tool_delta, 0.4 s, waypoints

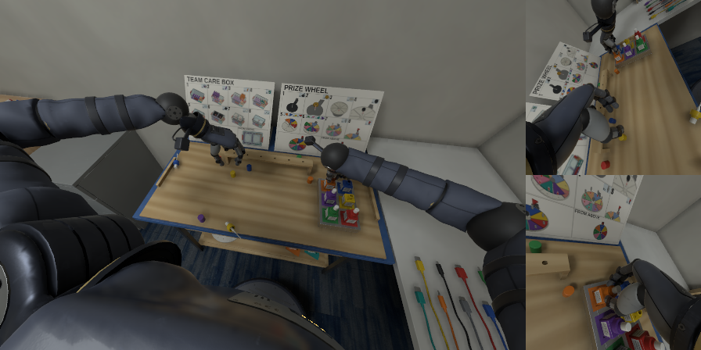R 260 528 391, -1 100 1, 80 0 61, 17, tips 15 32 123, 24 63 125, 6 64 124, -11 43 56, -22 42 51. L -110 431 386, 0 100 0, -98 0 -21, 34, tips 14 -22 125, 24 -71 125, 6 -71 126, -10 -40 66, -21 -39 59. Base. Head 23 53. Camera 625, 0 79 61, 100 0 0

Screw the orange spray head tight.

R498499502499499612485t502521492i498489497m500489495r501499500l500500500 L499499500500500500499t500499500i500500500m500500500r500500500l500500500 B500500500
